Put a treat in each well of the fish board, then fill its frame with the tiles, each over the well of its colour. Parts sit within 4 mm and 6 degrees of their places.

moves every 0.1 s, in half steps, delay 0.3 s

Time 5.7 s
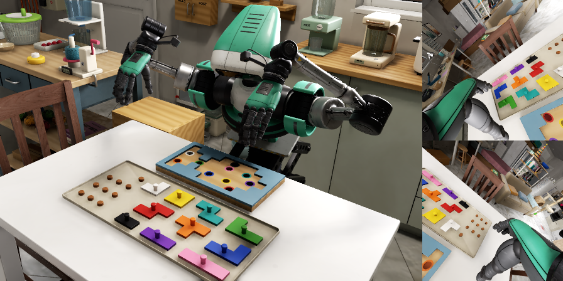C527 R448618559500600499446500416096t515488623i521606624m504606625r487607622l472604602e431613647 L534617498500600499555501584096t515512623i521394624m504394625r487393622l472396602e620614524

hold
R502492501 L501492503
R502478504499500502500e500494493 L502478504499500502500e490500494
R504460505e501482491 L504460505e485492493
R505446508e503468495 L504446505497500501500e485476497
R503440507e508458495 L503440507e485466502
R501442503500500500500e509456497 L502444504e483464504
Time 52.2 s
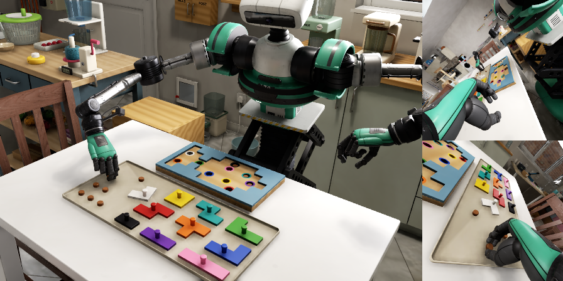C527 R427677534500600499557499418011t515533625i523559626m506559626r491540563l478539557e447619626 L606641504473596510589528463026t515474624i523433625m506433625r490460567l479461560e680591558

R528454504500498500500
R558448509
R587454516500494500500
R605466518501492498500e494482546
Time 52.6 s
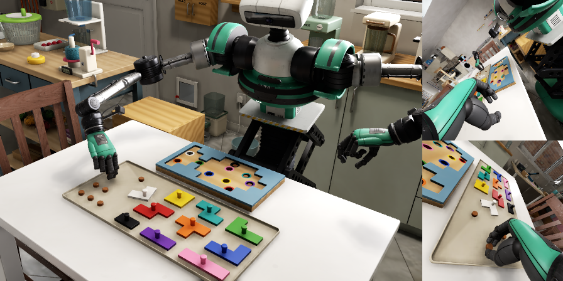C527 R427675534500600499557499418011t515533625i523559626m506560626r491540563l478539557e447619627 L605641504473596510589528463026t515474624i523433625m506433625r490460567l479461560e680591558

R614478518501492498500
R617482518501492498500
R619488519501492498500
R617492518500492500500
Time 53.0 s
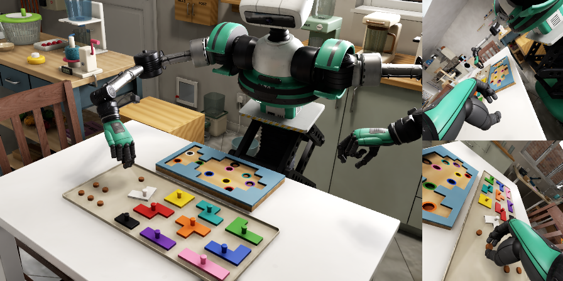C527 R443666536500600499560500420011t515533625i523559626m506560626r491540563l478539557e445615635 L606641504473596510589528463026t515474624i523433625m506433625r490460567l479461560e680591558

R617496518498492499500
R616496520499492497500
R617498521501492498500e500500493
R619502519501492498500e499502483
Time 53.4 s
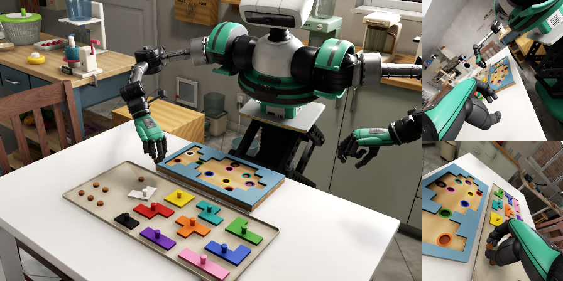C527 R467663540500600500564500423011t515533625i523559626m506560626r491540563l478539557e445614641 L606641504473596510589528463026t515474624i523433625m506433625r490460567l479461560e680591558

R617504518500492500500
R617508518500492500500
R614512518500492500500
R610516518499494497500
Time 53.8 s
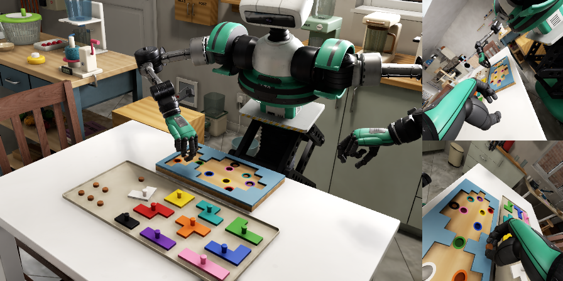C527 R494663544500600500569500427011t515533625i523559626m506560626r491540563l478539557e445615638 L606641504473596510589528463026t515474624i523433625m506433625r490460567l479461560e680591558

R590520515499496497500
R565524510
R533522507500498500500
R512516503
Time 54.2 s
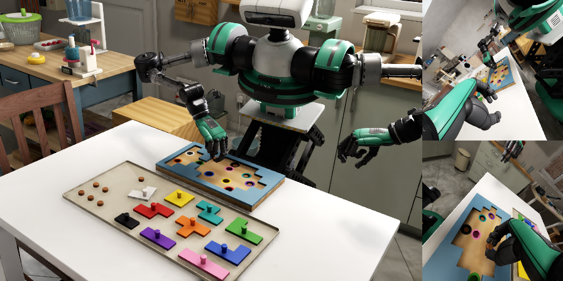C527 R514665548500600500572500431011t515533625i523559626m506560626r491540563l478539557e446619632 L606641504473596510589528463026t515474624i523433625m506433625r490460567l479461560e680591558

hold
hold
hold
R500500500
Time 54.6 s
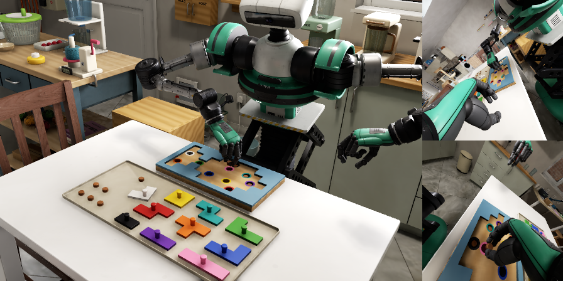C527 R523670549500600500573500432011t515533625i523559626m506560626r491540563l478539557e448623628 L605641504473596510589528463026t515474624i523433625m506433625r490460567l479461560e680591558

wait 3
R500504500
R500510500
R500514500
R500514500t500503499m500498499l500500499
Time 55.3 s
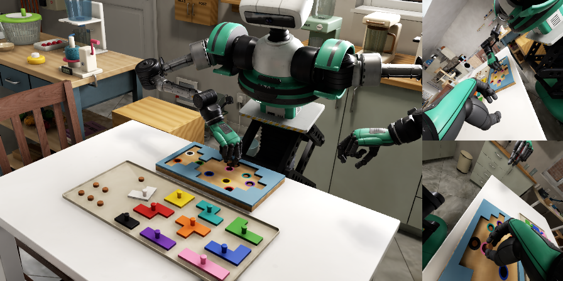C527 R523670549500600500573499432011t515533625i523559626m506560626r491540563l478539557e448623628 L606641504473596510589528463026t515474624i523433625m506433625r490460567l479461560e680591558

R500512500t500501500i500499500m500499500l500500499
R500508500t500499500i500501500m500501500l500500501
Rt500499500i500502500m500502500l500500501
Rt500498500i500503500m500502500
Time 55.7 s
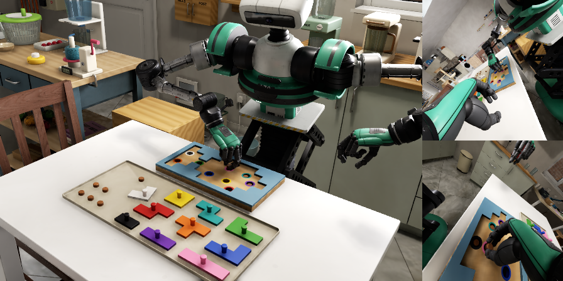C527 R523673549500600500573499432012t515533625i523559626m506560626r491540563l478539557e449624628 L606641504473596510589528463026t515474624i523433625m506433625r490460567l479461560e680591558

Rt500497500i500503500m500503500
Rt500496500i500504500m500504500r500500501
Rt500498499m500503499r500500502l501500501
Rm500501499
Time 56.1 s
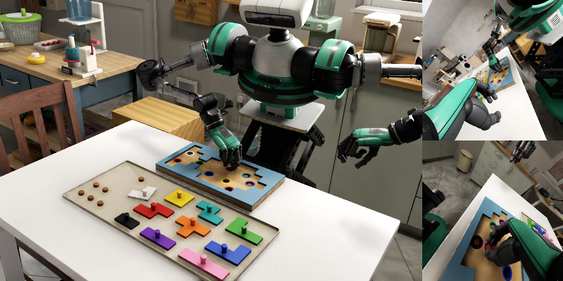C527 R523674549500600500573499432016t515531625i523562626m506562626r491540563l478539557e449625628 L606641504473596510589528463026t515474624i523433625m506433625r490460567l479461560e680591558

R500498500t500501500r500500502l500500502
R500486500l500500501
R496474500t500498500i500502500m500503500l500500501
R477468492500502500500
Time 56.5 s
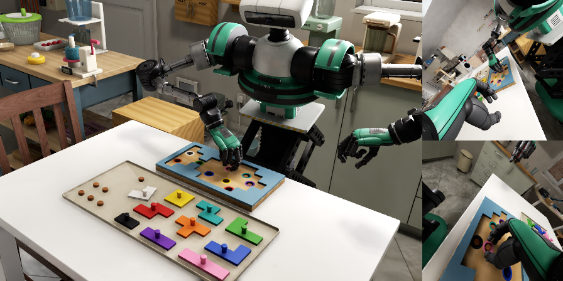C527 R523673549500600500573499432021t515529624i523565626m506565625r491540564l479539558e449625628 L606641504473596510589528463026t515474624i523433625m506433625r490460567l479461560e680591558

R455468485500504500500m500502500
R428474475500508500500
R406480468500512500500e488470526
R397484465500514500500
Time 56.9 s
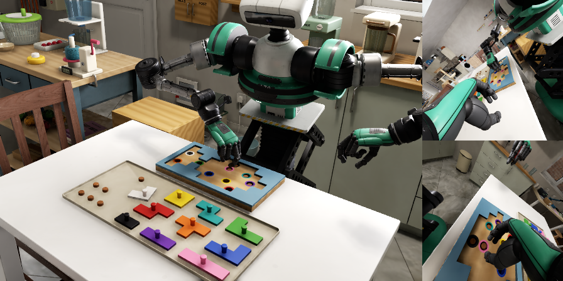C527 R520669548500600500572499431025t515527624i523567626m506567625r491540566l479539560e448623629 L606641504473596510589528463026t515474624i523433625m506433625r490460567l479461560e680591558

R395488464500514500500
R395492464500514500500
R395496464500514500500
R395496464500514500500
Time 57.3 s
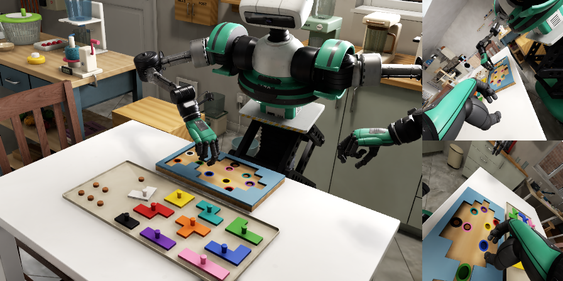C527 R499664541501600500566499424026t515527624i523567626m506567625r491540566l479539560e446617634 L605641504473596510589528463026t515474624i523433625m506433625r490460567l479461560e680591558

R395498464499514502500
R395500464499514502500
R394500465499514502500
R394502465500516500500e501494477
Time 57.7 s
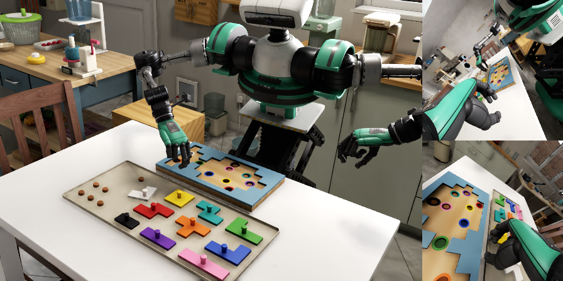C527 R480663534501600500559499419026t515527624i523567626m506567625r491540566l479539560e445616635 L606641504473596509589528463026t515474624i523433625m506433625r490460567l479461560e680591558

R395504464502516501500
R395506464501514503500
R397510465499514502500
R398512466499514502500
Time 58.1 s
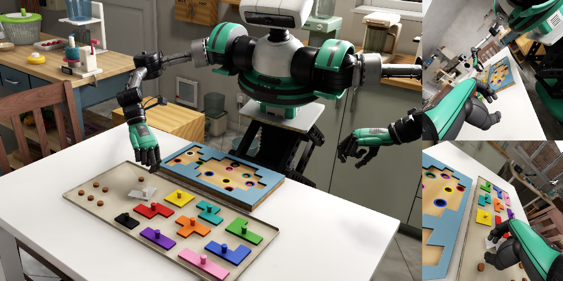C527 R455664526501600500549499413026t515527624i523567626m506567625r491540566l479539560e446616630 L605641504473596509589528463026t515474624i523433625m506433625r490460567l479461560e680591558

R403516466499512502500
R425520473499508502500
R448524481
R472520489
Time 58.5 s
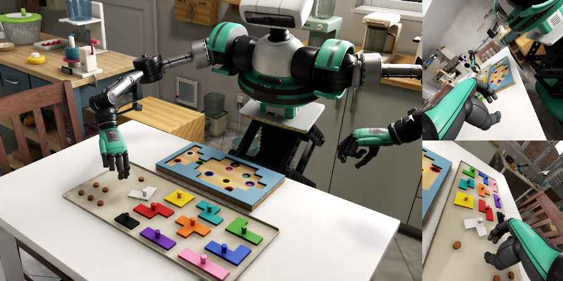C527 R434667519501600500540499409026t515527624i523567626m506567625r491540566l479539560e448617619 L605641504473596509589528463026t515474624i523433625m506433625r490460567l479461560e680591558

R488514497
hold
R502502501
hold
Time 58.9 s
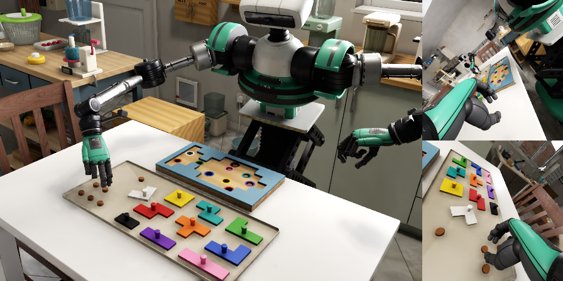C527 R427671516501600499539499408026t515527624i523567626m506567625r491540566l479539560e450618613 L605641504473596510589528463026t515474624i523433625m506433625r490460567l479461560e680591558

hold
hold
R500508500500502500500
R502516501t500504500i500496500m500497500
R503524499t500506500i500493500m500495500
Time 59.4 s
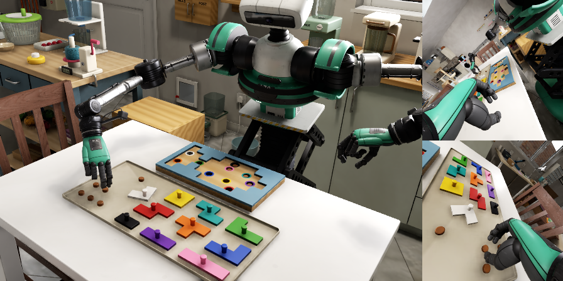C527 R427671516501600499539499408026t515527624i523567626m506567625r491540566l479539560e450618613 L606641504473596510589528463026t515474624i523433625m506433625r490460567l479461560e680591558

R503526499i500493500m500495500
R502522501t500505500i500493499m500495500
R500512500t500504500i500493499m500495500
R500504500t500499500i500494500m500499500
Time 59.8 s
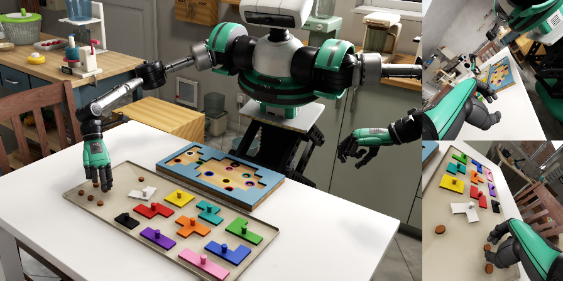C527 R427676516501600499538499408015t515532624i524561626m506563625r491540566l479539560e451620613 L605641504473596510589528463026t515474624i523433625m506433625r490460567l479461560e680591558

Rt500503499i500499500m500499499
Rr499500499l500500498
Rt501504499r499500498
Rr500500498l500500498
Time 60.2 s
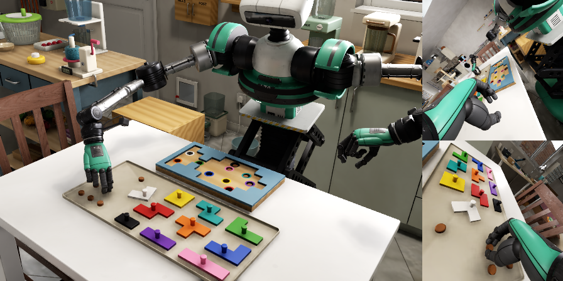C527 R428677516501600499538499408011t515532625i524556626m506561626r491540566l479539560e451621612 L606641504473596509589528463026t515474624i523433625m506433625r490460567l479461560e680591558

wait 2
R500486500
R504472500
R526454500e487478520
R554448501e482476531
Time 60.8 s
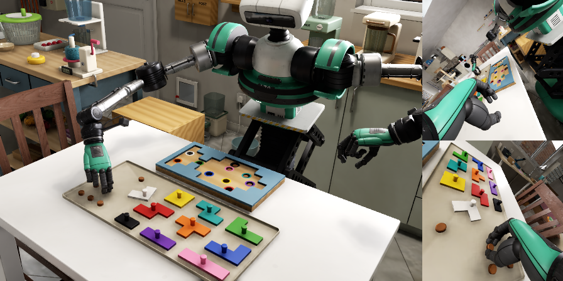C527 R427677516501600499538499408011t515533624i524557626m506561625r490540563l478539557e451621613 L606641504473596510589528463026t515474624i523433625m506433625r490460567l479461560e680591558

R584452502
R604466505
R612476503
R615482502
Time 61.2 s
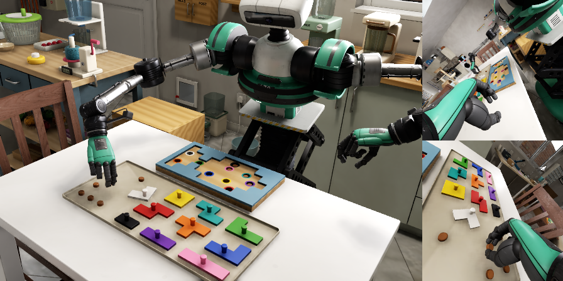C527 R433669516500600499538499408011t515533624i524557626m506561625r490540563l478539557e449617617 L605641504473596510589528463026t515474624i523433625m506433625r490460567l479461560e680591558

R618488502
R617492503
R615494505e501496491
R615496502e503496485
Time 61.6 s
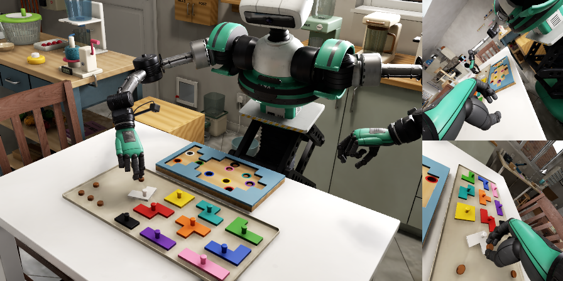C527 R458663517500600499538499408011t515533624i524557626m506561625r490540563l478539557e447616623 L605641504473596510589528463026t515474624i523433625m506433625r490460567l479461560e680591558

R615498502
R617502503501498498500
R615504502
R615508502
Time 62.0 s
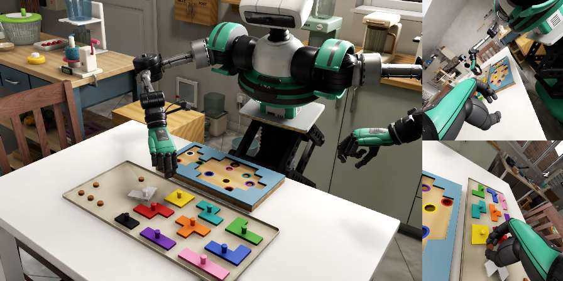C527 R478662517500600499538499408011t515533624i524557626m506561625r490540563l478539557e447616621 L605641504473596510589528463026t515474624i523433625m506433625r490460567l479461560e680591558

R614510504
R607514504e524514451
R586518503
R563520502
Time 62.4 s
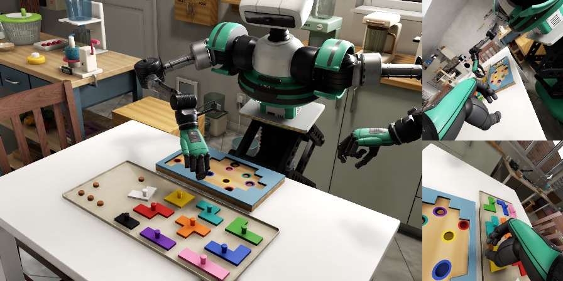C527 R502663518500600500539500408011t515533624i524557626m506561625r490540563l478539557e450619614 L606641504473596510589528463026t515474624i523433625m506433625r490460567l479461560e680591558

R535518501
R513514501
hold
hold
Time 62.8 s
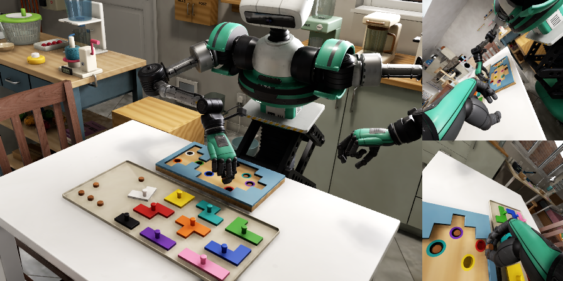C527 R521668518500600500539500408011t515533624i524557626m506561625r490540563l478539557e455623605 L606641504473596510589528463026t515474624i523433625m506433625r490460567l479461560e680591558

R498500499
hold
R500500500
hold
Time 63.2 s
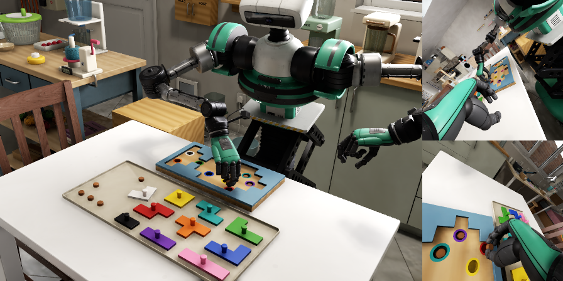C527 R522669519501600500539500408011t515533624i524557626m506561625r490540563l478539557e455623605 L605641504473596510589528463026t515474624i523433625m506433625r490460567l479461560e680591558

hold
R502502501
R503506502
R503510502
R502510501t499502499m500499500r500500499
R500506500t500501500
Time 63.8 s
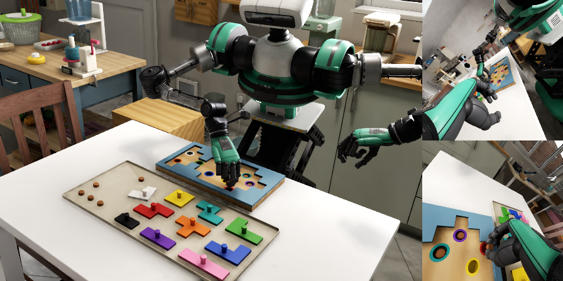C527 R522669518501600500539500408011t515533624i524557626m506561625r490540563l478539557e455623605 L606641504473596510589528463026t515474624i523433625m506433625r490460567l479461560e680591558

R500504500t500499500i500501500m500501500r500500501
Rt500499500i500502500m500501500r500500501
Rt500498500i500503500m500502500
Rt500497500i500503500m500503500
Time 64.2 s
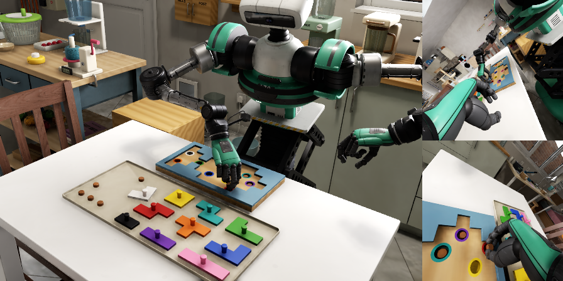C527 R523671519501600500539500408012t515532624i524557626m506562625r490540563l478539557e456624605 L606641504473596510589528463026t515474624i523433625m506433625r490460567l479461560e680591558

Ri500505500l500500501
Ri500505500m500501500r500500501
Ri500503500r500500502l500500502
R500498500
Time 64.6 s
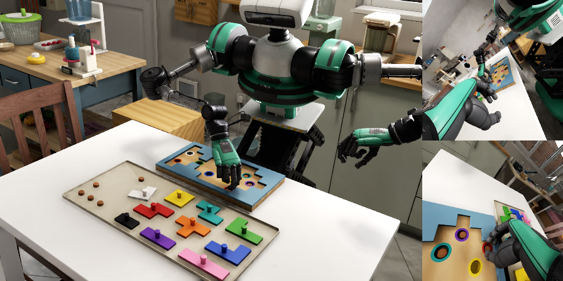C527 R523671519501600500539500408018t515530624i524561626m506564625r490540564l478539557e456624605 L606641504473596510589528463026t515474624i523433625m506433625r490460567l479461560e680591558

R500486500l501500501
R496474500t500498500i500502500m500502500
R473472494500502500500t500497500i500503500m500503500
R447476490500506500500
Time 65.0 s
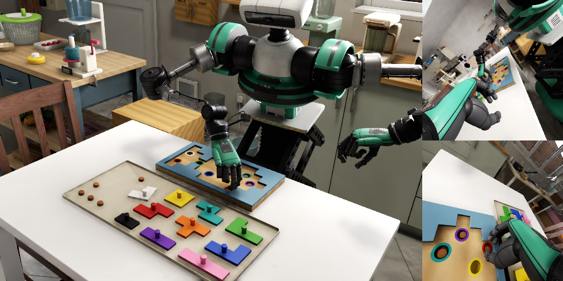C527 R523671519501600500539500408021t515529624i524564626m506565625r490540565l478539559e456624605 L606641504473596510589528463026t515474624i523433625m506433625r490460567l479461560e680591558

R416480482500510500500
R395484478500516500500
R386488477500518500500e479480532
R385492476500518500500e483480527
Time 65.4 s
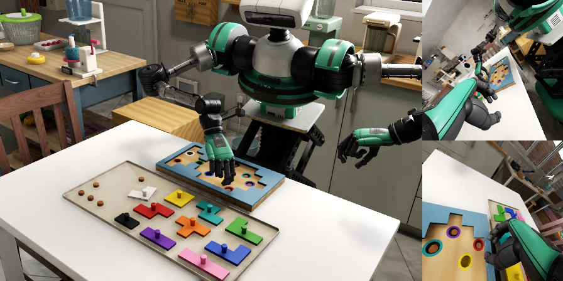C527 R513665517501600500535499406026t515526624i524567626m506568625r490540566l479539559e453621608 L606641504473596510589528463026t515474624i523433625m506433625r490460567l479461560e680591558

R385496476500518500500
R385496476500520500500
R385498476499520502500
R385500476499518502500
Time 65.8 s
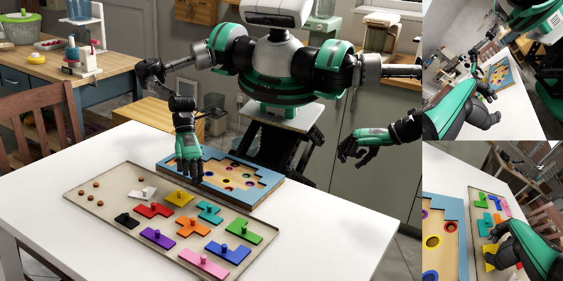C527 R492664512501600500525499403026t515526624i524567626m506568626r490540566l479539559e450618613 L606641504473596510589528463026t515474624i523433625m506433625r490460567l479461560e680591558

R385502476499518502500
R385502476500518500500
R386506474499518502500
R386508474499520502500e508492477
